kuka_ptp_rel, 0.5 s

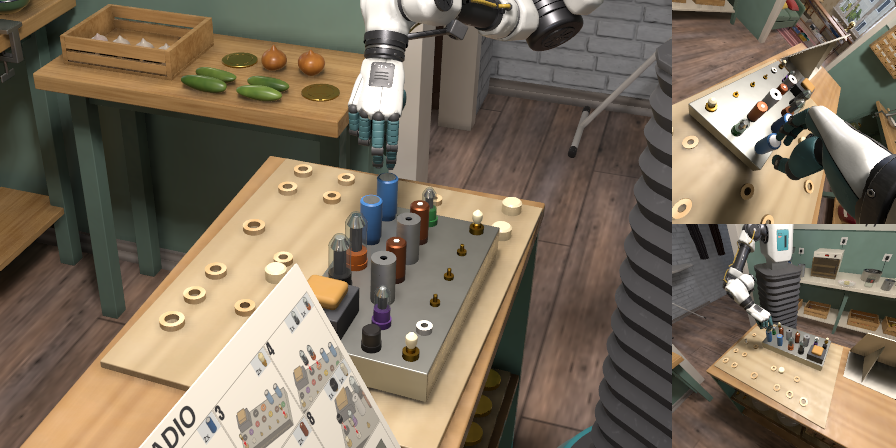R joints 11 39 105 61 -81 -33, 459 -333 160, 1 -1 -100, 70 71 0, 22, tips 15 28 124, 24 65 126, 6 65 125, -10 40 66, -22 39 59. Torso joints 458. Base. Camera 1287 719 882, -48 -69 -53, -82 57 0

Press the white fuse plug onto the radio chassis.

PTP_REL {A1 -12.49, A2 16.57, A3 -9.10, A4 24.05, A5 10.73, A6 -24.87}
GRIP(21.9)
